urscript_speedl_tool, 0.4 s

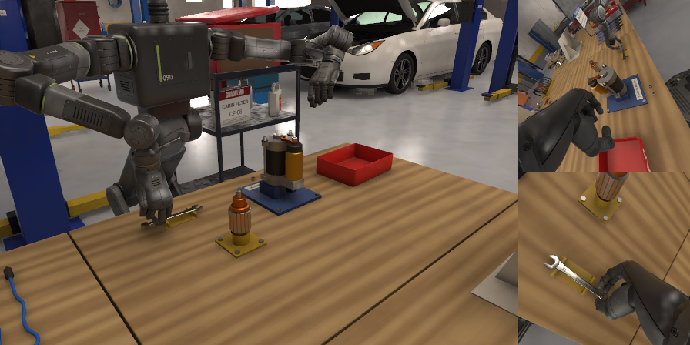R -269 461 855, -36 81 45, 51 58 -64, 19, tips 15 30 124, 24 64 126, 6 64 125, -10 40 66, -21 39 59. L 180 280 1184, 0 100 0, 53 0 85, 14, tips 17 -27 107, 17 -67 108, 7 -43 74, -10 -40 66, -22 -39 59. Base. Camera 1312, -1 39 92, 100 2 0

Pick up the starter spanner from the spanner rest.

speedl(in_tool([0.000, 0.023, 0.036, 0.00, 0.00, 0.00]), a=5) # right
rq_move(204) # right
set_thumb([0.000, 0.000, 0.000]) # right
set_index([0.000, 0.000, 0.000]) # right
set_middle([0.000, 0.000, 0.000]) # right
set_ring([0.000, 0.000, 0.000]) # right
set_little([0.000, 0.000, 0.000]) # right
speedl(in_tool([0.000, 0.000, 0.000, 0.00, 0.00, 0.00]), a=5) # left
rq_move(219) # left
set_thumb([0.000, 0.000, 0.000]) # left
set_index([0.000, 0.000, 0.000]) # left
set_middle([0.000, 0.000, 0.000]) # left
set_ring([0.000, 0.000, 0.000]) # left
set_little([0.000, 0.000, 0.000]) # left
set_base([0.000, 0.000, 0.000])
